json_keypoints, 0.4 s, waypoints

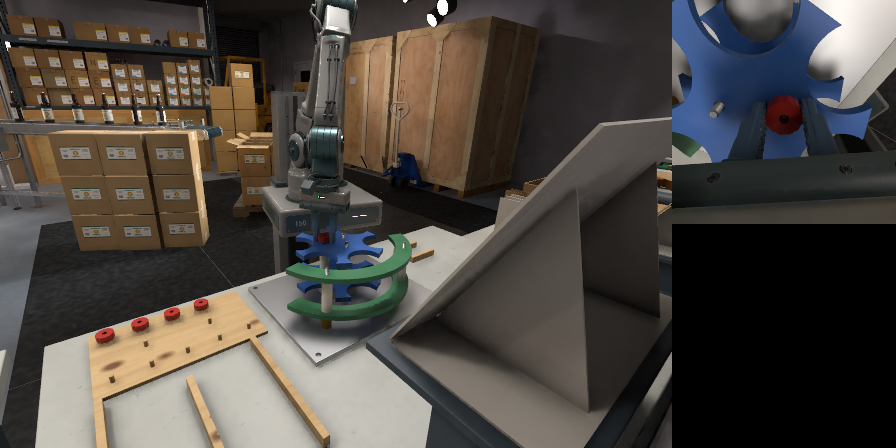R 393 -73 147, 0 0 -100, -64 -77 0, 30. Base. Camera 1098 -338 470, -86 36 -36, 38 93 2
{"arm": {"points": [393.3, -72.4, 267.0, 409.0, -53.3, 146.9, 377.2, -92.0, 147.1]}, "base": [0.0, 0.0, 0.000]}

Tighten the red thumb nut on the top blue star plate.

{"arm": {"points": [393.2, -72.3, 266.9, 402.7, -69.6, 146.9, 383.6, -75.6, 146.9]}, "base": [-0.1, 0.0, 0.000]}
